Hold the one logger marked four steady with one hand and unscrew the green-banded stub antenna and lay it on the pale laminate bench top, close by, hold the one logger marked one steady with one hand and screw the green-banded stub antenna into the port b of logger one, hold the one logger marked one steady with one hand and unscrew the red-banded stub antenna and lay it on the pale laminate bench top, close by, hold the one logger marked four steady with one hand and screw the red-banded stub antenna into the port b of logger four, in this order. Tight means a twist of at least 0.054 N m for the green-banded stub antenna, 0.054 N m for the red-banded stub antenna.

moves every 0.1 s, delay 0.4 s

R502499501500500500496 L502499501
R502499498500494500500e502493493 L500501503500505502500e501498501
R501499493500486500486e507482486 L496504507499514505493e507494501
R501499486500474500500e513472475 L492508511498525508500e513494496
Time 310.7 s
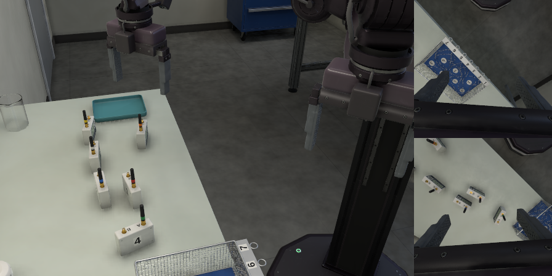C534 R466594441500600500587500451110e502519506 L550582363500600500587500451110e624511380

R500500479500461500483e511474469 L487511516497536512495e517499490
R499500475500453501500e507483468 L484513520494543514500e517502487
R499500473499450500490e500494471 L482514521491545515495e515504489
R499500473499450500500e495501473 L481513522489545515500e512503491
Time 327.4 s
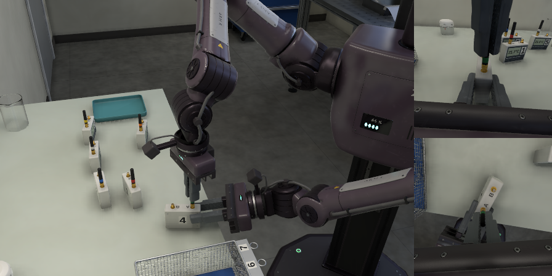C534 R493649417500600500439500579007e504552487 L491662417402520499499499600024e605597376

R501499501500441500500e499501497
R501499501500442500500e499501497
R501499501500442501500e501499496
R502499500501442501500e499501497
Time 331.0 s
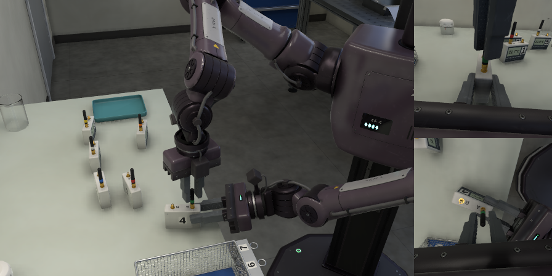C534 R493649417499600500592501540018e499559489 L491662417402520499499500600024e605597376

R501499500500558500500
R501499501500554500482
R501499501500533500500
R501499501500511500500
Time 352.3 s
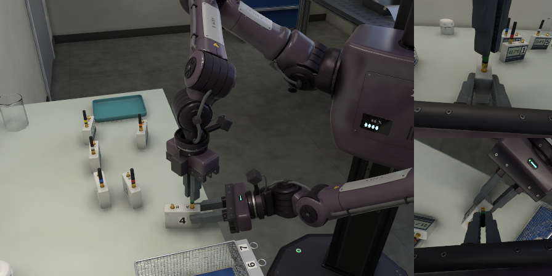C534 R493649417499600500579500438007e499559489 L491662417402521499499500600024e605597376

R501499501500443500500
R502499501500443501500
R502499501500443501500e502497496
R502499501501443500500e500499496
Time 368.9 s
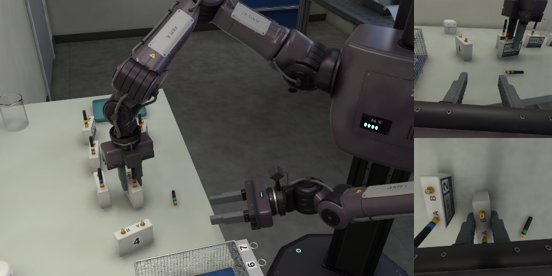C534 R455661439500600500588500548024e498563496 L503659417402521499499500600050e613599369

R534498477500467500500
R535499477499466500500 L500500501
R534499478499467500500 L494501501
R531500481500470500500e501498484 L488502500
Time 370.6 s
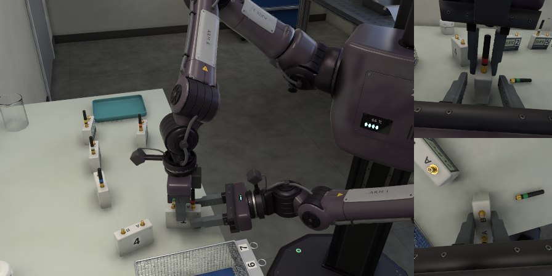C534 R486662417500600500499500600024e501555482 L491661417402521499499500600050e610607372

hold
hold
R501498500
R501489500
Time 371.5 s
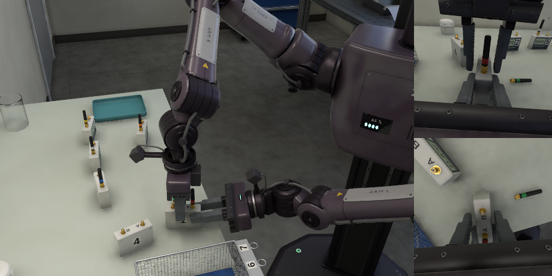C534 R486659417500600500499500600036e502555482 L491661417402521499499500600025e610607372

R489477514487472500500
R486487518482463502500e504516552
R485492519480461505500e506522553
R486493517480462508500e508524547
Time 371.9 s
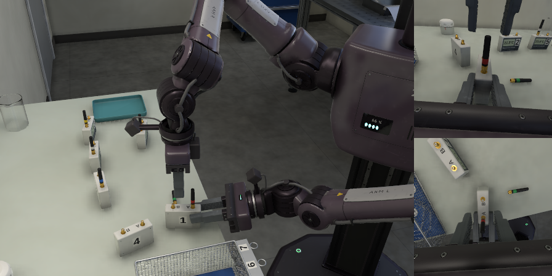C534 R484641418501600493485507599036e505552494 L491661417402521499499500600025e610607372

R488496516480463511500e513520541
R490499517480465512497e517514536
R495509518480467514497e521507531
R501521518479469517497e522504525
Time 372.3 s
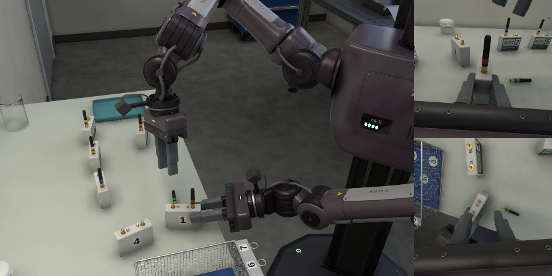C534 R478636426506594466434529569036e508561518 L491661417402521499499500600025e610607372

R507532518480472517500
R512540516481476517500
R513539513484481515500 L501499500
R511529510489487511500
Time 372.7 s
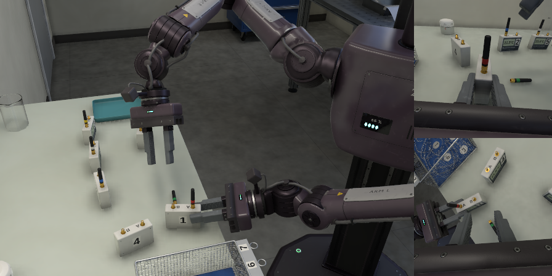C534 R475639432510583445407527524036e515565529 L491661417402521499499500600025e610607372

R508517506494492507500
R504507503
R502501501
hold
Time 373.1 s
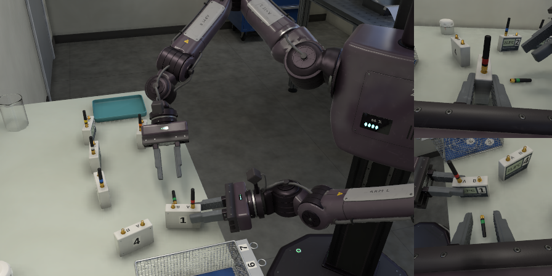C534 R479655439513569429401505486033e521568536 L491661417402521499499500600025e610607372

hold
R501505500
R501512500
R501517500499501500500
R502518501
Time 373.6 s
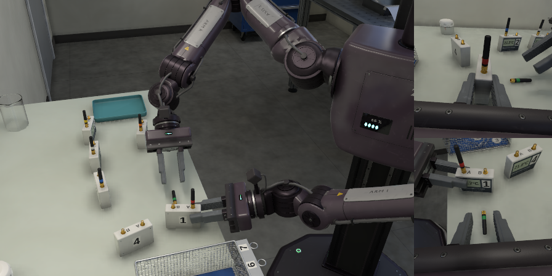C534 R480658439514567427402500482033e520568536 L491661417402521499499500600025e610607372

R502515501
R501510501500500500467
R502505500
hold
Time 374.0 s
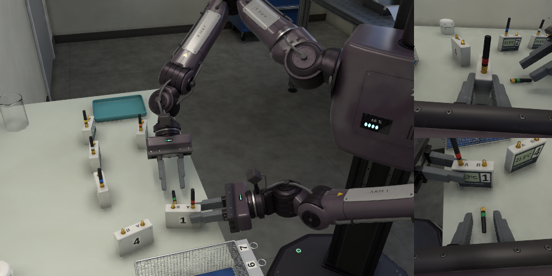C534 R480666439513567427402500483033e517571535 L491661417402521499499500600025e610607372

R501499501
hold
hold
hold
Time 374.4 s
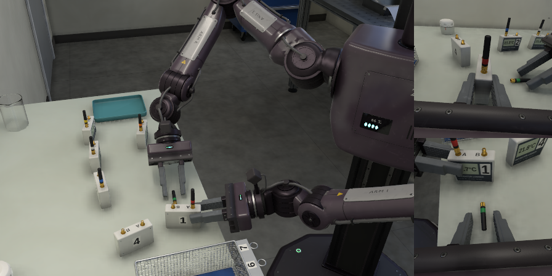C534 R481669439513567427402500482033e515572534 L491661417402521499499500600025e610607372

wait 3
R501489500
R501478500501501500500
R502468498505506495500
R502461496510512490500
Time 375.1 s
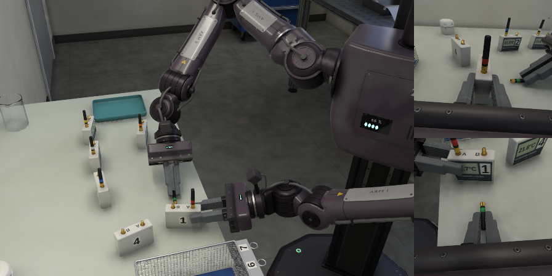C534 R480669439513567427402500483007e515572534 L491661417402521499499500600025e610607372

R502460494517519484500
R502463493521527481500
R502471492522532481500
R502479492522534483500
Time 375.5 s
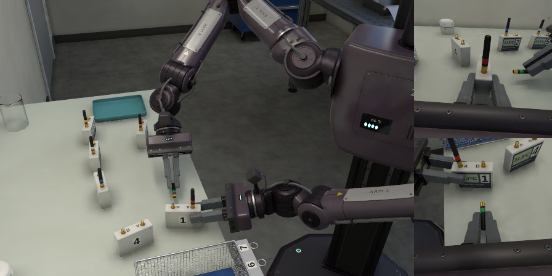C534 R480660439512569428401504487007e519569536 L491661417402521499499500600025e610607372

R502490492521535485500
R502497492519536486500
R502500492514539487500
R502501493508541488500
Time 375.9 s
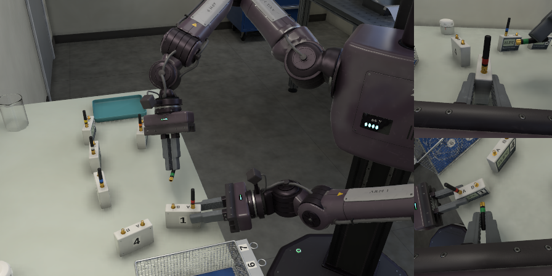C534 R481644436508586450412529536007e518563531 L491661417402521499499500600025e610607372

R503500493500541487500
R502498493495541487500
R502497493493540485500
R502498493491539484500
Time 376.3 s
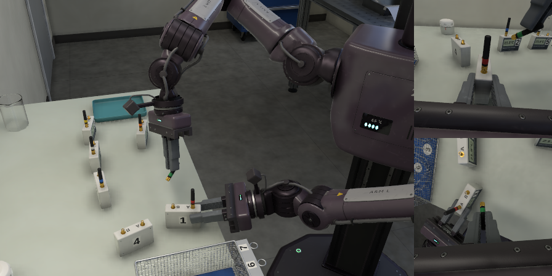C534 R481643432505595468447530580007e510564523 L491661417402521499499500600025e610607372

R502498493491539482500
R502498493491538480500
R502498493491537479500
R502497493491537478500
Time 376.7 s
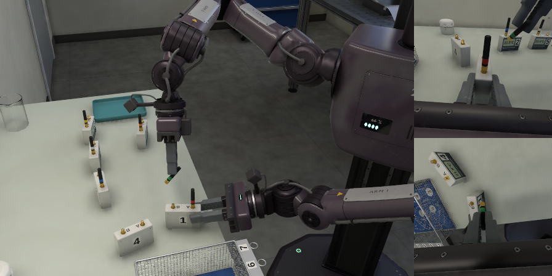C534 R481643429504591459519539590007e508573528 L491661417402521499499500600025e610607372

R502497493491536476500
R501498493491534475500
R501501494491530477500
R502504496493524480500
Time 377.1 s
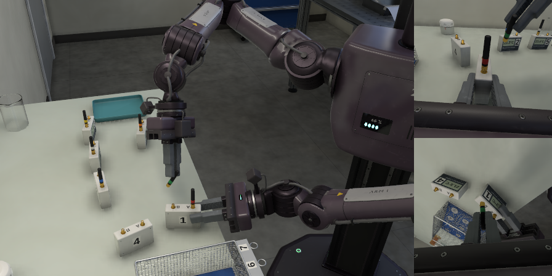C534 R481642426503585447569537562007e511577532 L491661417402521499499500600025e610607372

R502508498496514488500
R501511499
R501508500
R501502501500500500500
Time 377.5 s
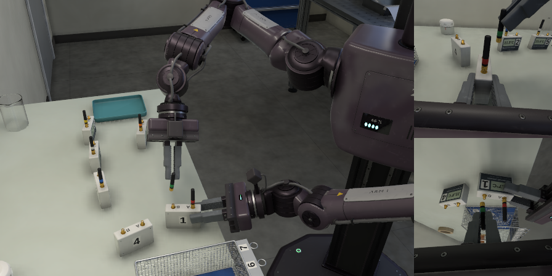C534 R482642422501575434598510514007e514580536 L491661417402521499499500600025e610607372

R502499501
hold
R501499500
R501499497
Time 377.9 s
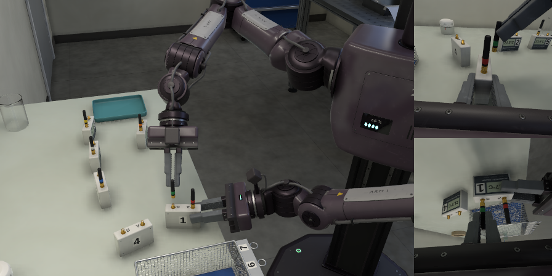C534 R482646422501573432600500501007e514581537 L491661417402521499499500600025e610607372

R502499495
R502499494
R501499494
R501500494
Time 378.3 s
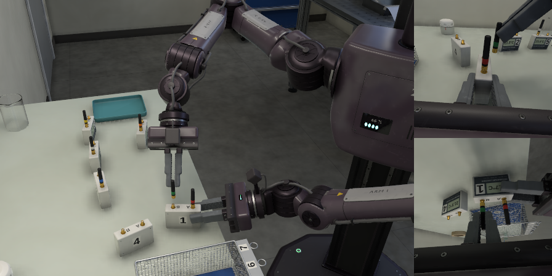C534 R482646422501573432600500501007e514581537 L491661417402521499499500600025e610607372

R502500494
hold
R501500500
hold
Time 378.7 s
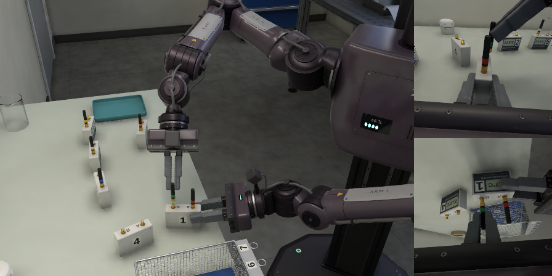C534 R482646419501573432600500501007e512582535 L491661417402521499499500600025e610607372

R501501500
hold
R501500501
R502501501
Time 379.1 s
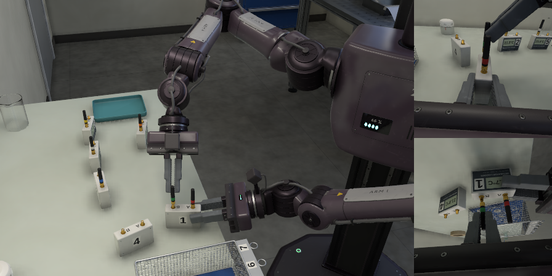C534 R482647417501573432600500501007e511583534 L491661417402521499499500600025e610607372

hold
R501500500
hold
hold
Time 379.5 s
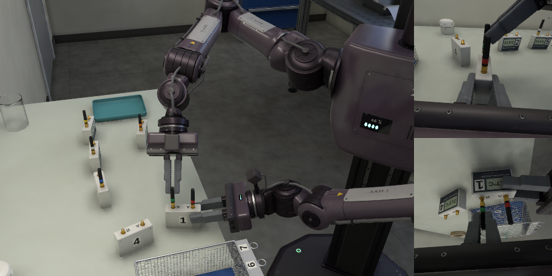C534 R482647417501573432600500501007e511583534 L491661417402521499499500600025e610607372

R501499500499500500515
hold
hold
hold
hold
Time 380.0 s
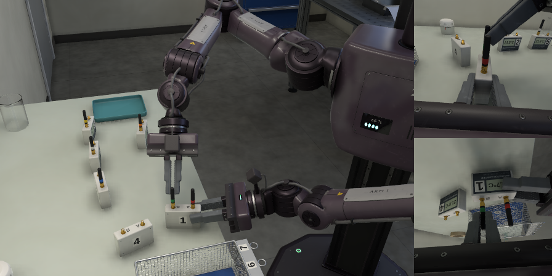C534 R482648417501573432600500501007e511583534 L491661417402521499499500600025e610607372

R502499501
hold
Re500492498
Re500486495
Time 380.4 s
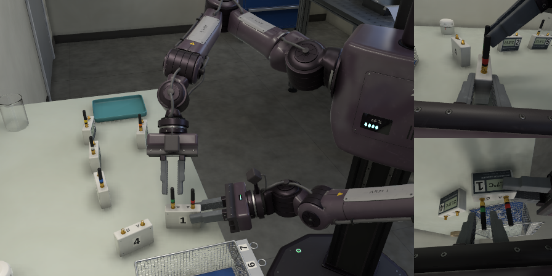C534 R482648417501572431600500501022e511583534 L491661417402521499499500600025e610607372

Re500485494
Re500487493
R501499500501499501500e500485494
R501496500504494506500e497489491
